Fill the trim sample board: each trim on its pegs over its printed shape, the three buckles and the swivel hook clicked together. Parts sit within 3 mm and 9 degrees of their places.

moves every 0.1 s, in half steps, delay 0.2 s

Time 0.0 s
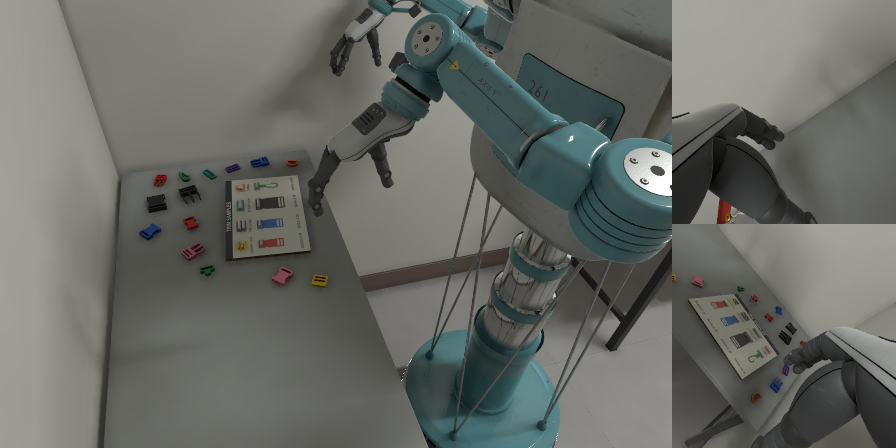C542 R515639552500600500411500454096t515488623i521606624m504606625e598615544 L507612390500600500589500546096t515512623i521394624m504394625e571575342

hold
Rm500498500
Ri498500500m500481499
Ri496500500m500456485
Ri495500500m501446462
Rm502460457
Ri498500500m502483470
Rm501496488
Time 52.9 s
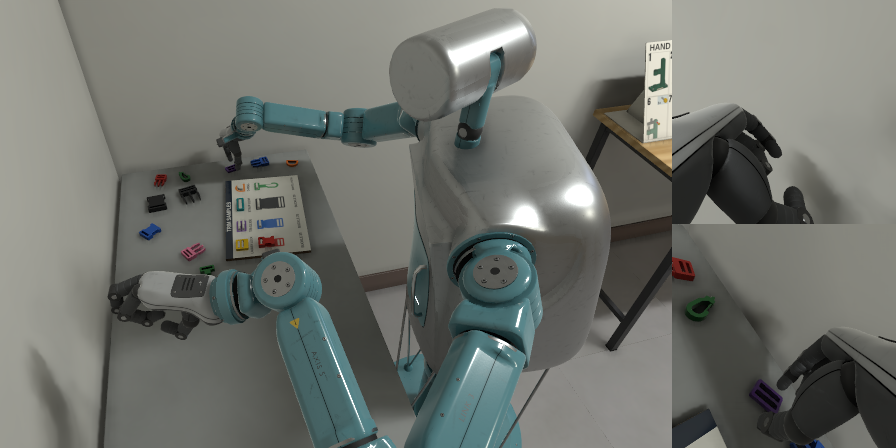C542 R431705538500600500443500582015t515526625i515568626m507543574e517670527 L438638351443582499582557500023t517480606i517427607m507457574e520637290

Rt500502499i500498499
Rt500508498i501493498m500500499
Rt500503499i501497499m500501500
Rt500507498i501492498m500500498
Rt501511497i502489497m500500497
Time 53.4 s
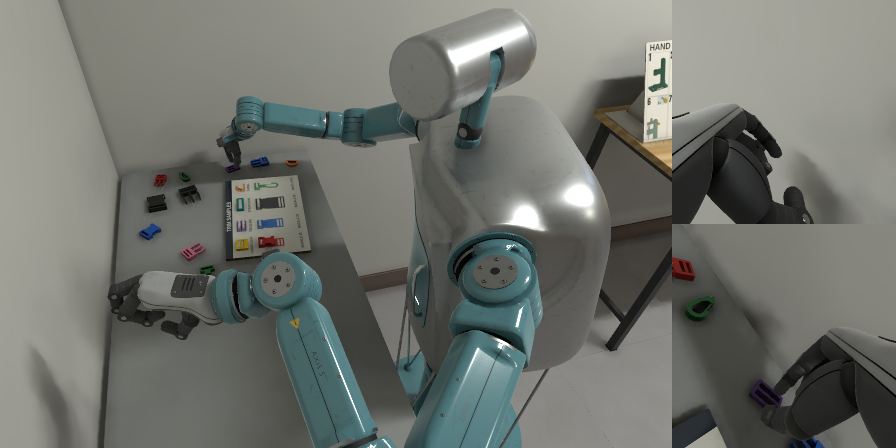C542 R431705538500600500443500582004t516534624i516561624m507543573e517669527 L438638351443582499582557500023t517480606i517427607m507457574e520637290

Rt501513496i502488496
Rt501508497m500500497
Rt499490503i498510503m499500502
hold
hold
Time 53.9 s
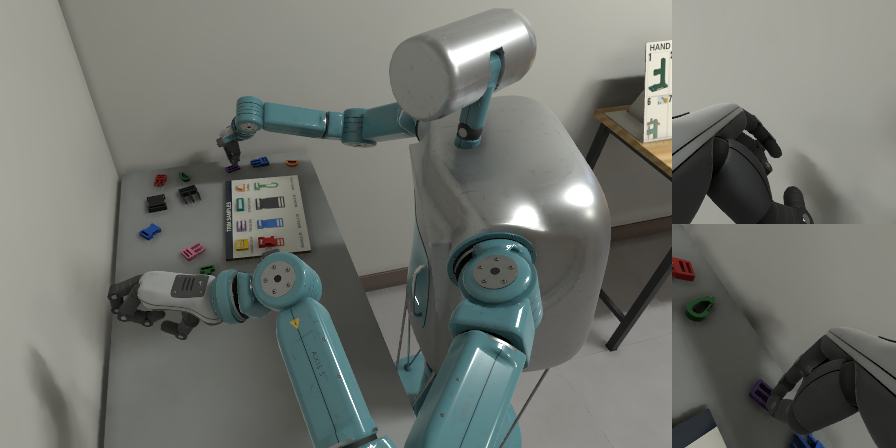C542 R431705538500600500443500582000t516541621i517553622m507543570e517669527 L438638351443582499582557500023t517480606i517427607m507457574e520637290

Ri499503501m500500502
R500504500
R500508500
R500510500
R500510500
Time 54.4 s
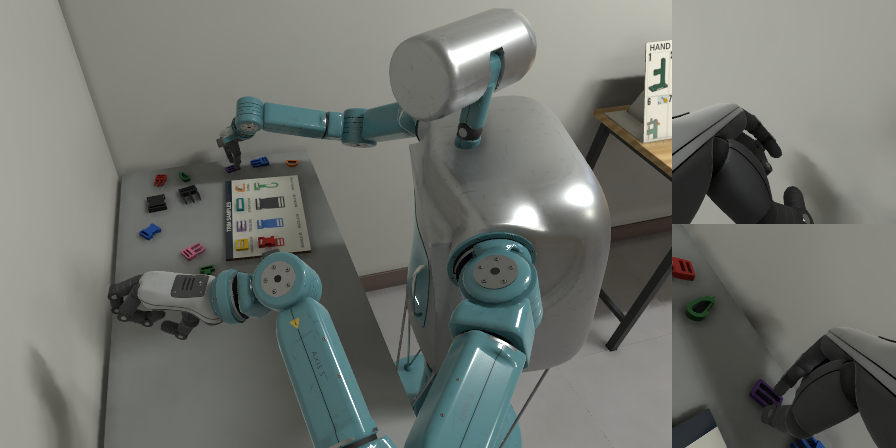C542 R431705538500600500443500582006t515532625i515562625m506543574e517670527 L438638351443582499582557500023t517480606i517427607m507457574e520637290

R500510500
R500512500
R500512500
R500510500
hold
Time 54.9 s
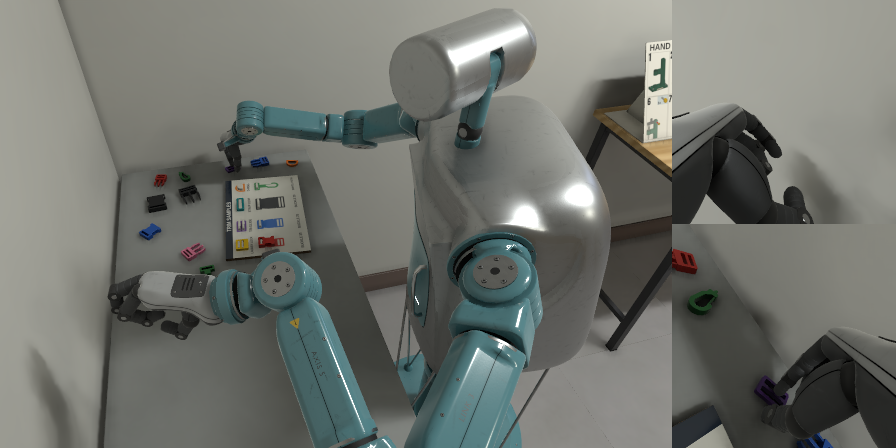C542 R431709538500600500443500582006t515532625i515562625m506543574e518671526 L438638351443582499582557500023t517480606i517427607m507457574e520637290

hold
R495504496
R489504490
R479504482
R473504475
R468504470
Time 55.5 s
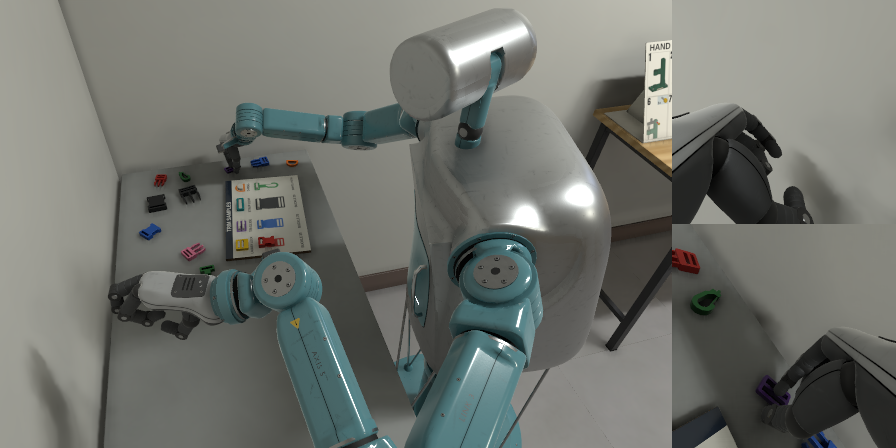C542 R430709538500600500443500582006t515532625i515562625m506543574e517671526 L438638351443582499582557500023t517480606i517427607m507457574e520637290

R466504469
R466504469
R470504472
R476504479i500501500
R484502486
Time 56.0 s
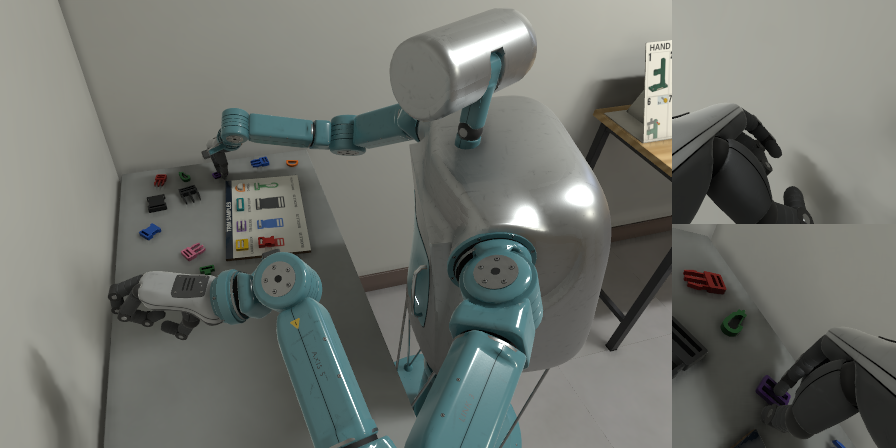C542 R422709530500600500443500582006t515532625i515562625m506543574e509670519 L438638351443582499582557500023t517480606i517427607m507457574e520637290

R492500493
R497494497
R501474498i500501501
R500458500
R500470500
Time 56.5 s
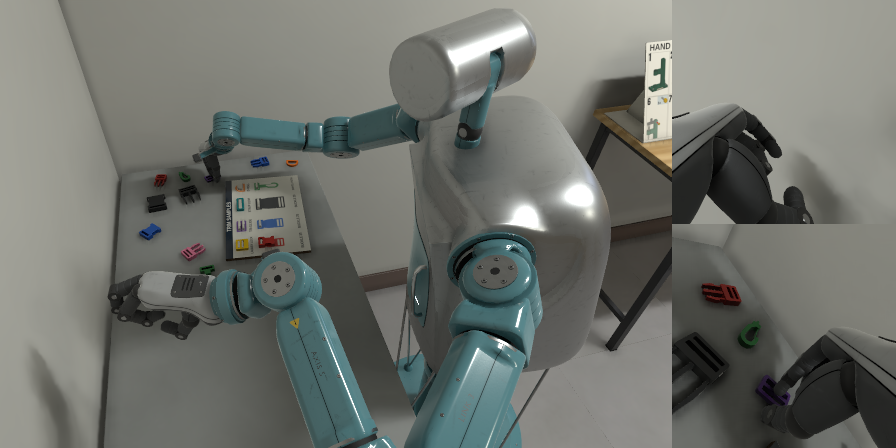C542 R418709527500600500443500582006t515531625i516562625m506543574e505670515 L437638351443582499582557500023t517480606i517427607m507457574e520637290

R500488500
Ri500499499
hold
hold
Rt500495501i499507502
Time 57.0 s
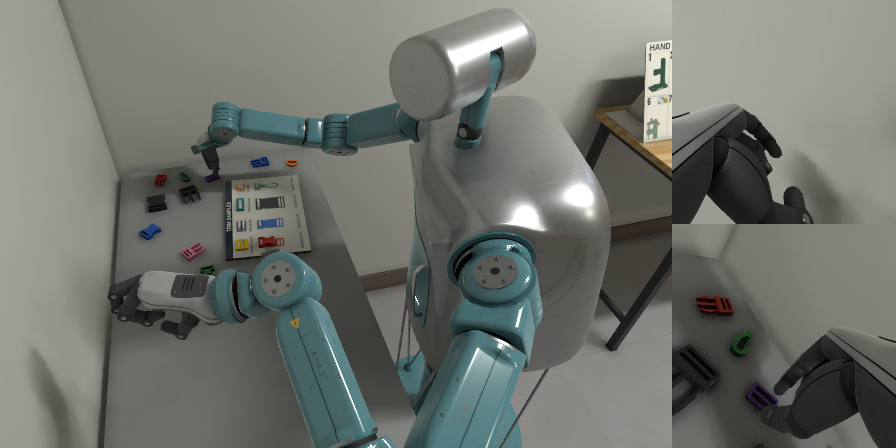C542 R418703527500600500443500582006t515531625i516562625m506543574e505668516 L438638351443582499582557500023t517480606i517427607m507457574e520637290

Rt500482502i499517502
Rt500470501i499532500
Rt500467498i499532498
Rt501476497i501522497
Rt500484497i501512497
hold
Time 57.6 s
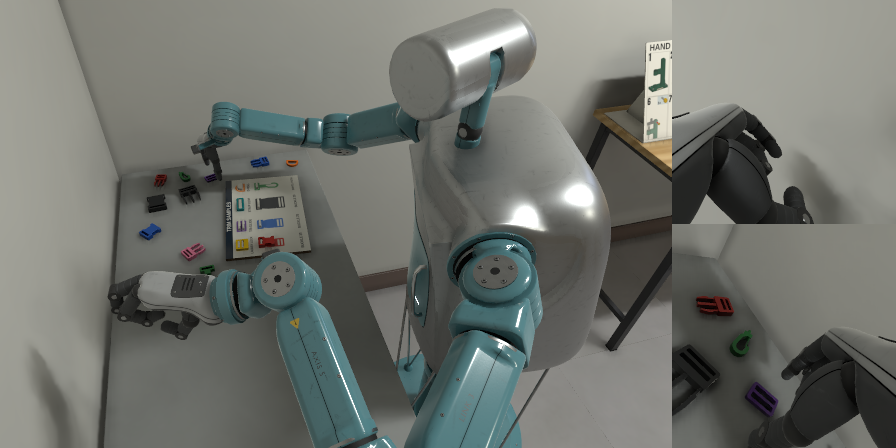C542 R418703527500600500443500582057t515499625i514598626m506543574e505668516 L438638351443582499582557500023t517480606i517427607m507457574e520637290

hold
hold
R497508503t500504501i500497500
R495518507t500509501i500491500
R494526511t500513501i500491500
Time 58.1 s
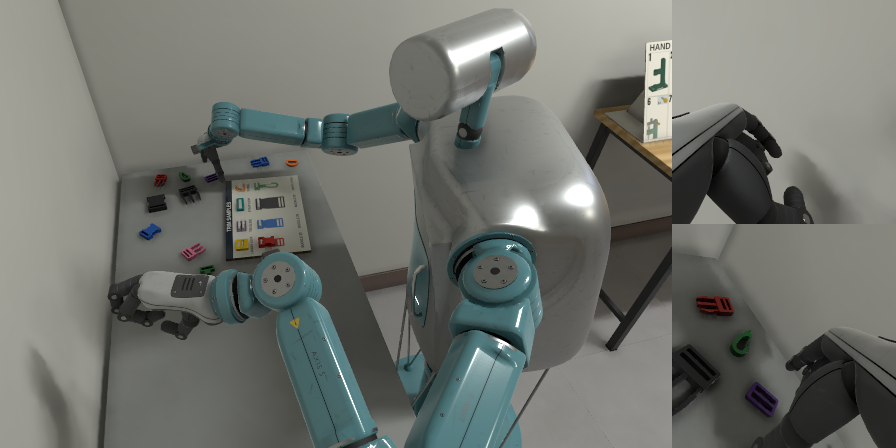C542 R418703527500600500443500582068t515489623i515600626m506543574e505668516 L438638351443582499582557500023t517480606i517427607m507457574e520637290

R495532513t500512499i500493498
R493530513t500511493i500492489
R495522509t500512486i501489482
R498510506t501511485i501490485
Rt501510489i501491492
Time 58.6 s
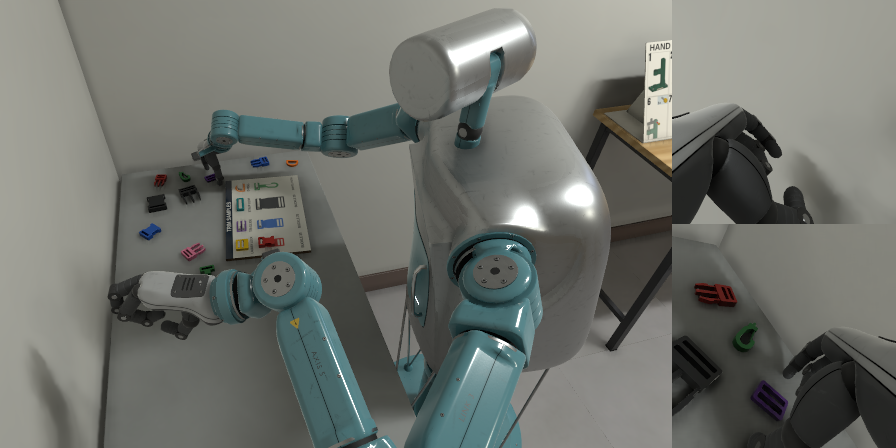C542 R417711530500600500443500582038t516509618i516581615m506543574e504669515 L437638351443582499582557500023t517480606i517427607m507457574e520637290

Rt500505495i500497498
Rt500503498i500496500
Rt500502499i500499500
R500502500i500498500
R498506499i500498499
R499510497t500505499i501494498m500500498
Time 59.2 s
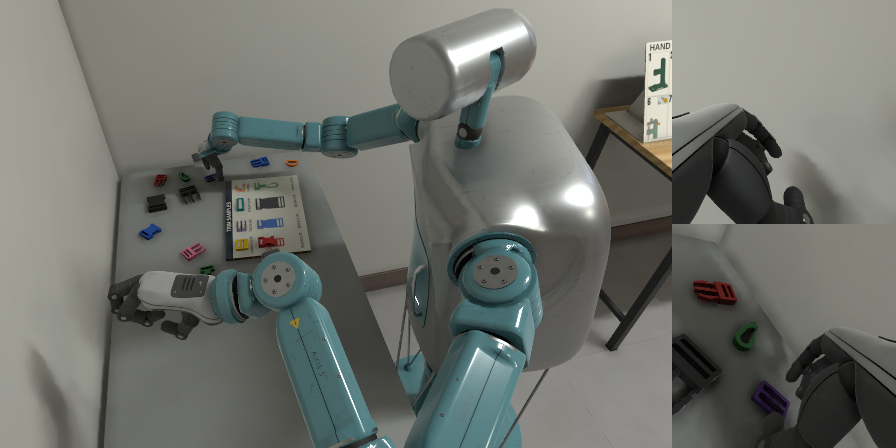C542 R417711530500600500443500582024t516520606i516573608m506543574e504669515 L438638351443582499582557500023t517480606i517427607m507457574e520637290

R501510498t500499500i500499500m500501500
R500512500t500503500i500497500m500500499
R500512500t500500501i499503501m500500501
R500510500
R500510500t500499500
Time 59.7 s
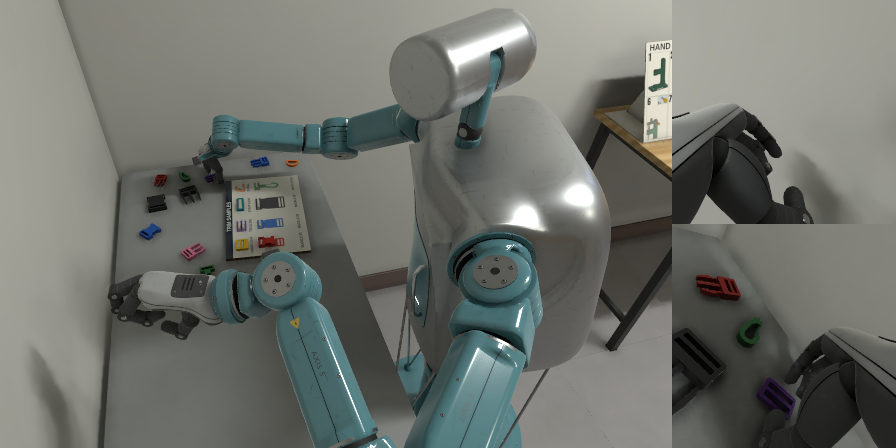C542 R417714530500600500443500582019t516522606i517569607m506544573e504670514 L438638351443582499582557500023t517480606i517427607m507457574e520637290

Ri500501500
hold
hold
R500502500
R500504500
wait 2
Rt501505500i500496501
hold
Ri501496501
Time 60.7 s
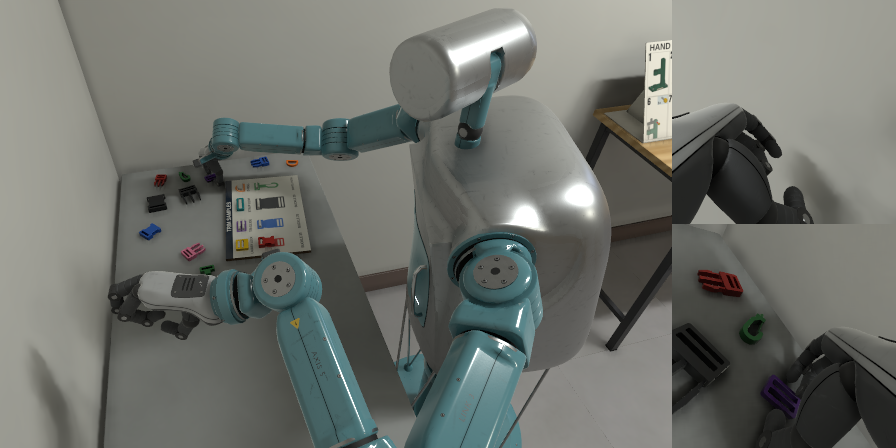C542 R417715530499600500443500582020t516523606i517571607m506544574e505670514 L438638351443582500582557500023t517480606i517427607m507457574e520637290

Ri500495500
Rt500501500i500495500
Rt500502500i500495500
Rt500503500i500496500
Rt500499500i500499500
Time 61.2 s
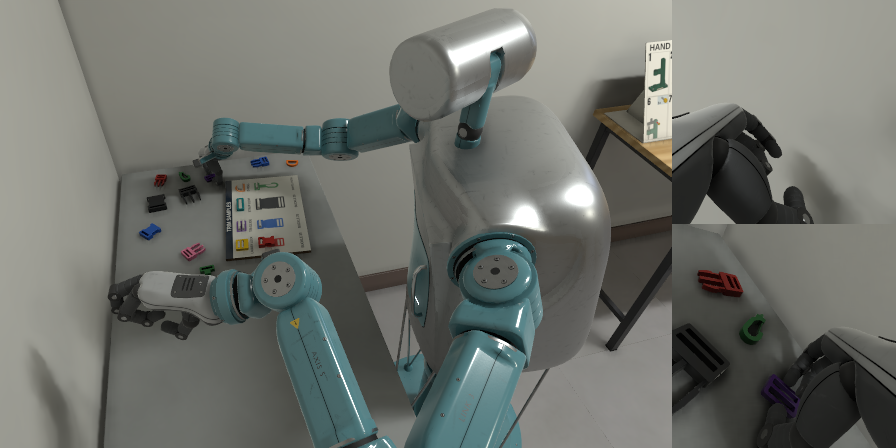C542 R416715530499600500443500582012t517527606i518564607m506544574e505670514 L438638351443582499582557500023t517480606i517427607m507457574e520637290

R501504498501502498500t500501499i500498499m500500499
Rt501504498i501496498m500500497
R501498498e500494506
R500486500t501505499i501494499m500500497
R500470500500498500500i501494498m500500497
R501456498t500505498m500500497
